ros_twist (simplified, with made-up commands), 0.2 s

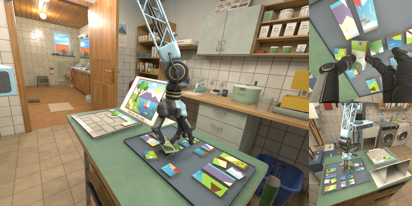R 531 -445 71, 0 0 -100, 74 -67 0, 24, tips 0 -24 176, 30 95 176, 0 23 178, -30 95 176. Base. Camera 29 -651 363, 84 48 -26, 51 -86 8

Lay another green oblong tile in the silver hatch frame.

twist: {linear: {x: 0.025, y: 0.224, z: 0.018}, angular: {x: -0.01, y: 0.03, z: 0.80}}
gripper: {position: 0.008}
thumb: {thumb_x: 0.000, thumb_y: 0.000, thumb_z: 0.000}
index: {index_x: 0.000, index_y: 0.000, index_z: 0.000}
middle: {middle_x: 0.000, middle_y: 0.000, middle_z: 0.000}
ring: {ring_x: 0.000, ring_y: 0.000, ring_z: 0.000}
cmd_vel: {linear: {x: 0.000, y: 0.000}, angular: {z: 0.00}}
